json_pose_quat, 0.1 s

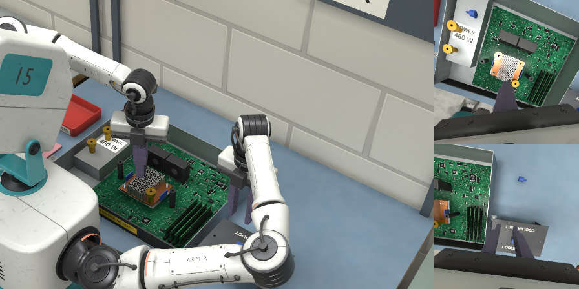R 428 -307 99, 0 1 -100, 3 -100 -1, 34. L 388 -38 101, 1 0 -100, 50 -86 0, 0. Base. Camera -529 -819 1265, 64 40 -66, 58 -81 7
{"right": {"position": [0.428, -0.307, 0.099], "rotation": [0.003, -1.000, -0.014, 0.001], "gripper": 0.034}, "left": {"position": [0.388, -0.038, 0.101], "rotation": [0.002, 0.965, 0.261, 0.002], "gripper": 0.000}, "base": [0.000, 0.000, 0.000]}

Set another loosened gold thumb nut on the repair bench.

{"right": {"position": [0.428, -0.307, 0.100]}, "left": {"position": [0.388, -0.039, 0.100], "rotation": [0.001, 0.977, 0.215, 0.002]}}
